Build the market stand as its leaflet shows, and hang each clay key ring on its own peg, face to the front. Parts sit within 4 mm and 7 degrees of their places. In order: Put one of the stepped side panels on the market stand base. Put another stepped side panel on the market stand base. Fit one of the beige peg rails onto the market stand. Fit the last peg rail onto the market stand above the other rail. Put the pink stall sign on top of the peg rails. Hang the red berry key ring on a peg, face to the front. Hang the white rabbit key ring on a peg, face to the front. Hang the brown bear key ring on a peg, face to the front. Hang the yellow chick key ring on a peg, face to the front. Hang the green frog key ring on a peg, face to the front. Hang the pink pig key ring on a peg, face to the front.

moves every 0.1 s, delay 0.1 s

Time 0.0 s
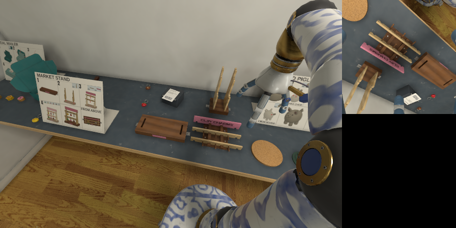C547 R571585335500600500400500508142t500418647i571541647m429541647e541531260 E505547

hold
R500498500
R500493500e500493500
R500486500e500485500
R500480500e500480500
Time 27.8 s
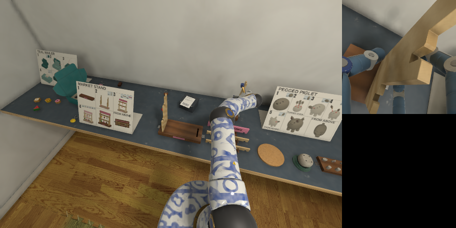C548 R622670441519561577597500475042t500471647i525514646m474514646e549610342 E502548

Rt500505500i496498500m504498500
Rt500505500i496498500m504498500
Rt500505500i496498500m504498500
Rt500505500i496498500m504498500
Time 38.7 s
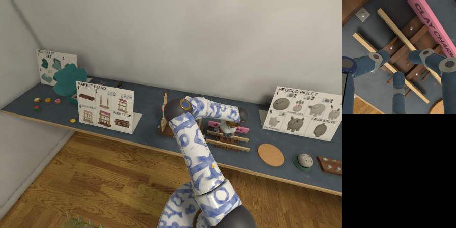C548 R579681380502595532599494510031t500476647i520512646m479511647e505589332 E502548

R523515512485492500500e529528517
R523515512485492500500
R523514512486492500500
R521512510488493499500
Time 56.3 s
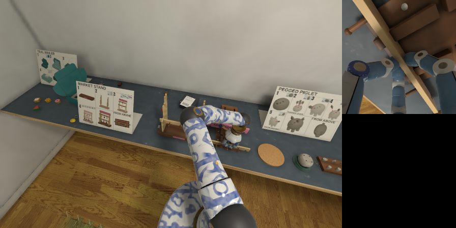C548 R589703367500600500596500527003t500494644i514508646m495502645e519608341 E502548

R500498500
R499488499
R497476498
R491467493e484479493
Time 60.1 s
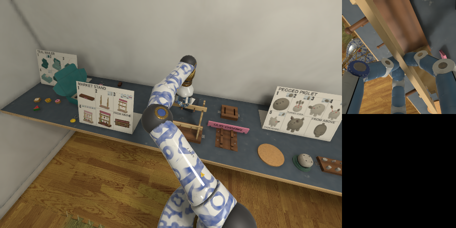C548 R516644398499600502596501528003t500493644i514508646m495502645e489585321 E502548

R500503501
R500504500
R500505499
R500505499
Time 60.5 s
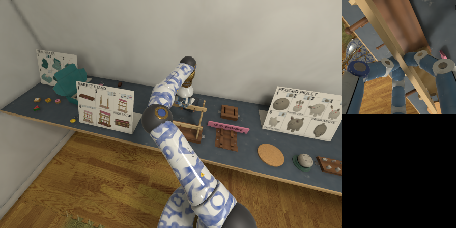C548 R516646398499600502596501528003t500493644i514508646m495502645e489586321 E502548

R501505500
R501505500
R500505500
R500504500
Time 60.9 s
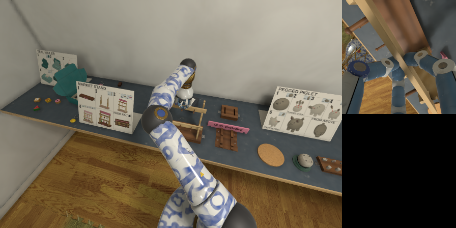C548 R516648398499600502596501528003t500493644i514508646m495502645e488587321 E502548

R500504500
R500505500
R500505500
R500504500e498506501
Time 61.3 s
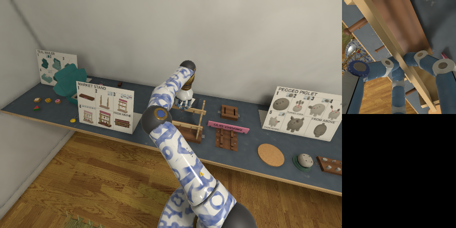C548 R516651398499600502596501528003t500493644i514508646m495502645e488588321 E502548

R500504500
R500505500
R500505500
R501504500
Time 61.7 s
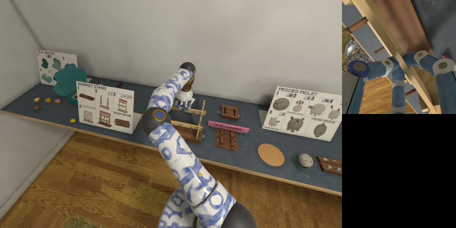C548 R516653398499600502596501528003t500493644i514508646m495502645e487589321 E502548

hold
R500502500t500520487i470482476m527485475
Rt500523484i467480472m530484470
Rt500525481i464479468m532482466
R500500500
hold
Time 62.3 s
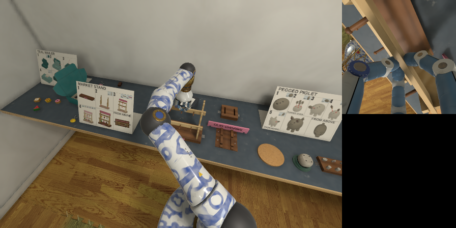C548 R516653398499600502596501528002t500494644i514507646m495502645e487590321 E502548

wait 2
Rt500522485i469481474m529484472
R500501500t500510494i485491491m514492490
R500502500t500499500i500500501m499501500
Rt500498500i501500500m498502500
Rt500496500i501501500m497503500
Rt500496500i501501499m497503501
Rt500493500i503502499m494505501
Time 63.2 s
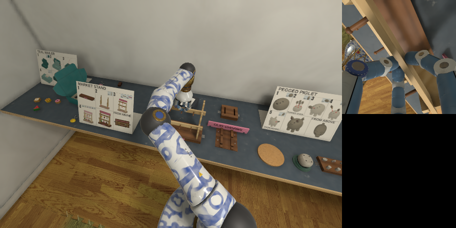C548 R516653398499600502596501528006t500492644i516509647m493503644e487589321 E502548

Rt500486502i509505500m486510502
R501501500t500485502i508505500m484510501
Rt500491502i504503501m490506501
Ri499500500m497502500
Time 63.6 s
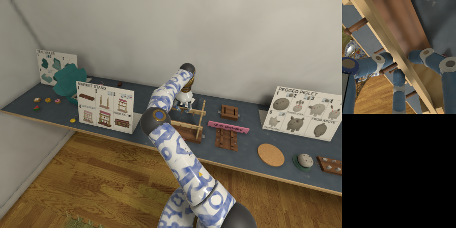C548 R516653398499600502596501528024t500482645i520512646m485509646e487590321 E502548

Ri497498501
R500499500t500501500m502499500
R500491500
R502481500t500501501
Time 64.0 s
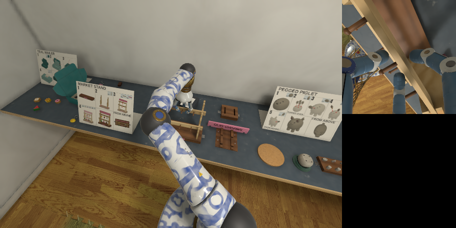C548 R516654398499600502596501528033t500476646i521512647m479513646e487590321 E502548

R508471499
R515464497e510485501
R526467494
R537474493499500500500
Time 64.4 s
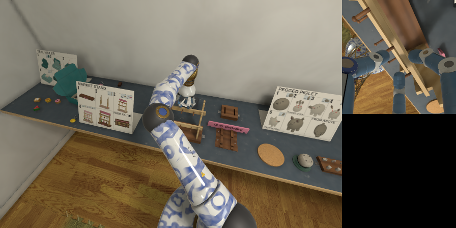C548 R520642397499600502596500528031t500477647i520512647m480512646e490584321 E502548

R545481492
R548488491e519492508
R548496491e519497510
R548504492e520500511
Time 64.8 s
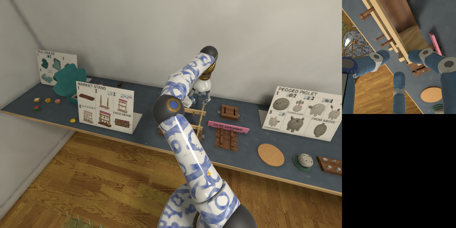C548 R539633394499600501596501528031t500477647i520512647m480512646e498578324 E502548

R547513493e519504512
R544522494e518509513
R538531497
R534536499500501499500
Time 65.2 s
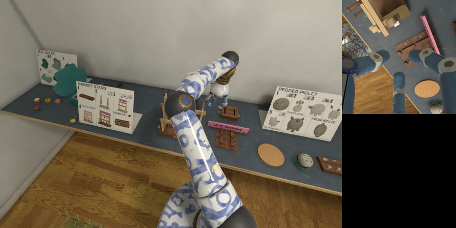C548 R559638391498600501596501528031t500477647i520512647m480512646e507580329 E502548

R530540501
R527542503500500499500e515523514
R526542505e517525514
R526542507e520525513
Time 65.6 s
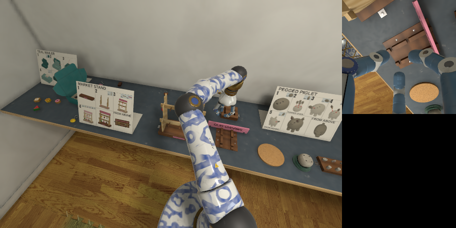C548 R573656391499600500596501528031t500477647i520512647m480512646e515588335 E502548

R526541510e525526513
R527540512500501499500e528527511
R528535513e532525509
R529528514e534523506
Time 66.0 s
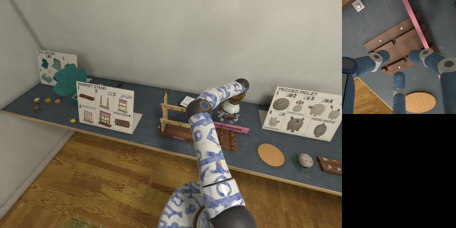C548 R585675395500600499596501527031t500477647i520512647m480512646e526600341 E502548

R527522513
R522517511
R513509507
R505503503
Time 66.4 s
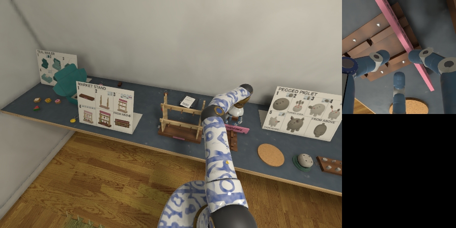C548 R596685400500600498596501527031t500477647i520512647m480512646e542609343 E502548

hold
hold
hold
hold
hold
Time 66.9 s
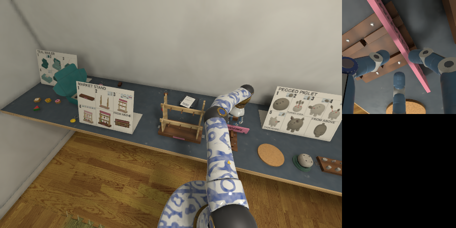C548 R598686401500600499596500527031t500477647i520512647m480512646e543610343 E502548

R500499500
hold
R500499500
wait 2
R500509500
R499519499
R499522499501500500500
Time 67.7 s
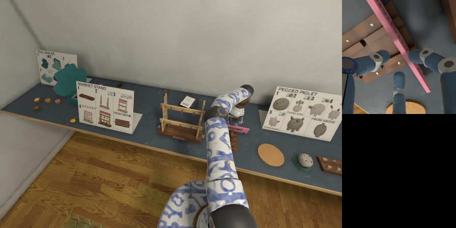C548 R598688401500600499596500527031t500477647i520512647m480512646e543611343 E502548

R500522500
R500519500
R500515500
R499508500
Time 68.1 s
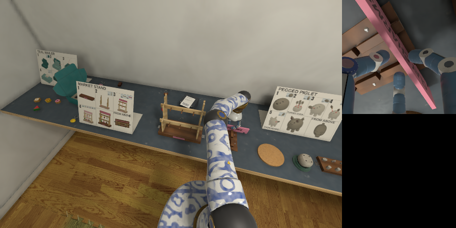C548 R598697401500600500596500527031t500477647i520512647m480512646e544615343 E502548

hold
hold
hold
Rt500506500i495497500m503497501
hold
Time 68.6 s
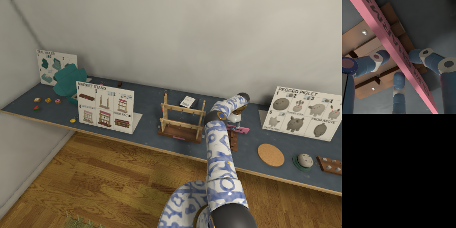C548 R598700401500600500596500527031t500477647i520512647m480512646e544616343 E502548

Rt500506499i495497499m504497500
Rt500506499i494497499m506497499
Rt500505500i495497500
Rt500504500m505497500
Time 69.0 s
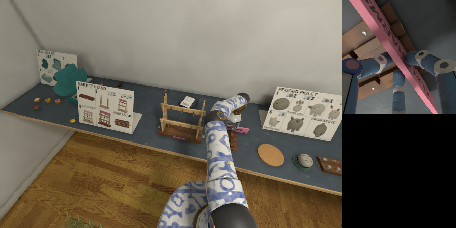C548 R598699401500600500596500527019t500484646i515509647m484509647e544616343 E502548

Rt500505500i501500500m504498500
Rt500506500i501500499m504498500
Rm505497500
Rt500506500m505497500
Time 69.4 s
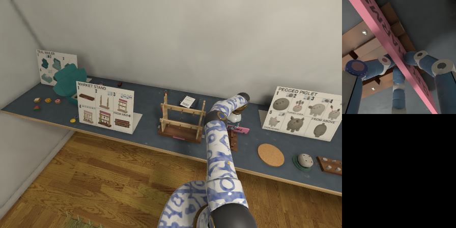C548 R598699401500600500596500527012t500489647i515509647m489506647e544616343 E502548

Rt500506499m505497500
Rm505497499
Rt500513492i483490490m515491489
Rt500523484i470483479m527484476
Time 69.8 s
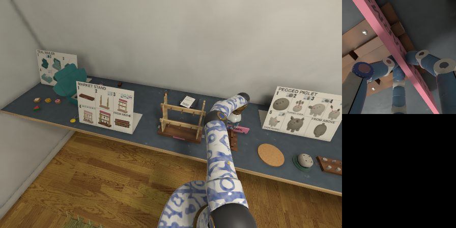C548 R598699401500600500596500527007t500493648i516509647m493504648e544616343 E502548

Rt500523483i470482477m527484475
Rt500523484i470482478m527484476
Rt500523484i469482477m528484475
Rt500524483i469482476
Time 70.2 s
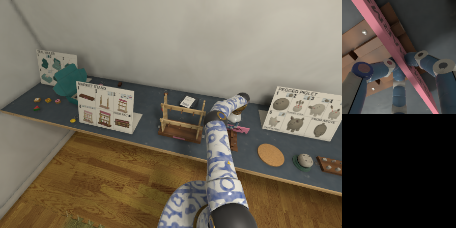C548 R598700401500600500596500527003t500495646i514508646m495503646e544616343 E502548

Ri468481476m529483474
Rt500525482i468481475m529483473
Ri467481474m530482472
R500492500t500526481i466480473m531482471e498499501
R500480500i466480472m531482470e497492501
R500467499t500527480i465480471m532481469e494484500
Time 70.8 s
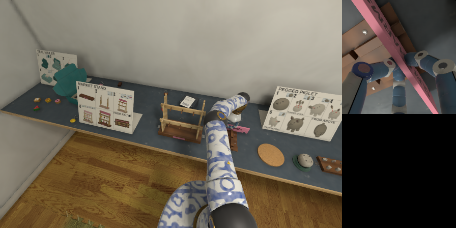C548 R598698401500600500596500527002t500495646i514508646m495503646e544616343 E502548

R501456498t500529478i464479468m533480466
R499450498t500530476i462478466m535480463
R499447497
R498446497
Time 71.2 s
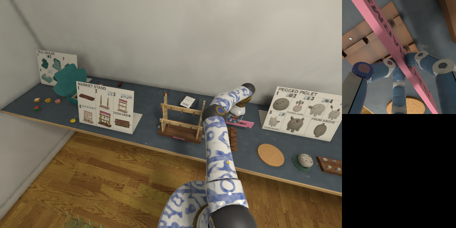C548 R598680400500600501596500527002t500495646i514508646m495503646e541606343 E502548

R496446498m534480464e499476496
R493447499e499479496
R488448501
R482450503
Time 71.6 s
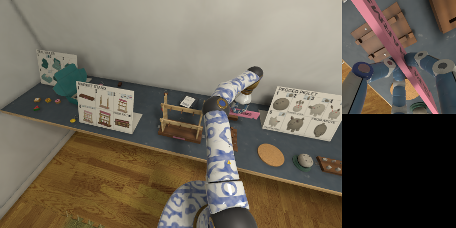C548 R596656400500600501596500527002t500495646i514508646m495503646e539594341 E502548

R477453504
R470458506
R462464508e488488495
R456472508e484491497
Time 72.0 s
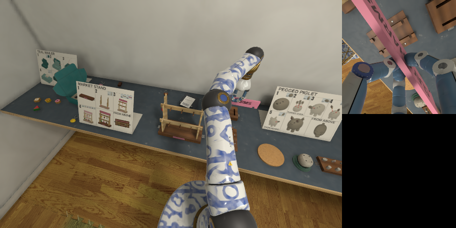C548 R585635402500600501596499527002t500495646i514508646m495503646e536584337 E502548

R452480508e479493496
R450486507e476495495
R448491506500500501500e475496495
R447495504e473497494
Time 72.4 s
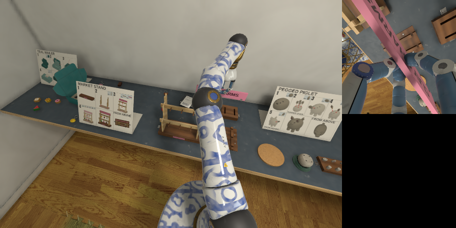C548 R565625405501600500596499527002t500495646i514508646m495503646e527581335 E502548

R447498502e471499493
R447500500
R447501498
R451502497
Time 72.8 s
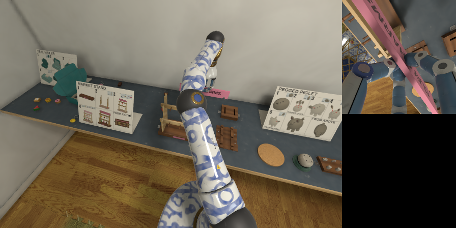C548 R541624406500600501596500527002t500495646i514508646m495503646e513580331 E502548

R458503496
R467506498
R478510503e491509502
R489510505
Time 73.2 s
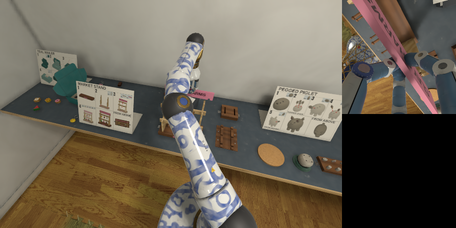C548 R522626405500600501596500527002t500495646i514508646m495503646e503580327 E502548

hold
R500500500
hold
hold
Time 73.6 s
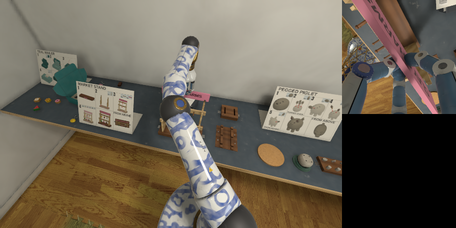C548 R519629406500600501596500527002t500495646i514508646m495503646e502583328 E502548

R500500500
R500501499
R499502499
R500503499
